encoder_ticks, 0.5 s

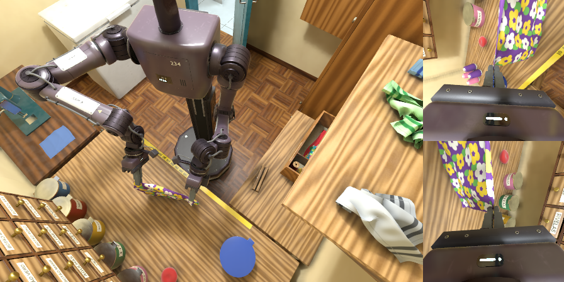R joints 97 32 -107 119 -63 -42 78, 513 -51 1093, 67 13 -74, 74 -1 67, 3. L joints 0 -6 7 128 -49 -85 -51, 514 179 1101, 67 -7 -74, -74 1 -67, 2. Torso joints 862. Base. Camera 599 311 1879, -39 -15 -91, -27 96 -4
3155,2417,836,3407,1336,1573,2940,3,2051,1976,2129,3506,1492,1085,1465,2,862,0,0,2048

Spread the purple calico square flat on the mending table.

3124,2398,812,3265,1437,1652,2811,0,2139,2042,2091,3350,1532,1107,1492,2,862,0,0,2048
